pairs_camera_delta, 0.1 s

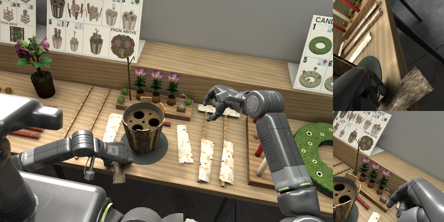R 129 -2 863, -43 53 73, -10 -83 55, 26, tips 15 18 124, 15 76 125, 6 43 74, -10 40 66, -21 39 60. L -185 208 1077, -9 48 87, -99 5 -13, 22, tips 17 -21 107, 17 -71 107, 7 -44 66, -10 -42 59, -22 -41 53. Base. Camera 1796, 6 -68 -73

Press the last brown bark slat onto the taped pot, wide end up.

R: position x=+0 y=+0 z=+0 grip=+1 thumb thumb_x=+0 thumb_y=+0 thumb_z=+0 index index_x=+0 index_y=+0 index_z=+0 middle middle_x=+0 middle_y=+0 middle_z=+0 ring ring_x=+0 ring_y=+0 ring_z=-1 little little_x=+0 little_y=+0 little_z=+0 | L: position x=+1 y=-5 z=-6 grip=-15 thumb thumb_x=+0 thumb_y=-4 thumb_z=-1 index index_x=+1 index_y=+3 index_z=-1 middle middle_x=+0 middle_y=+0 middle_z=+0 ring ring_x=+0 ring_y=+0 ring_z=-1 little little_x=+0 little_y=+0 little_z=+0 | base forward=+0 left=+0 turn_left=+0.0
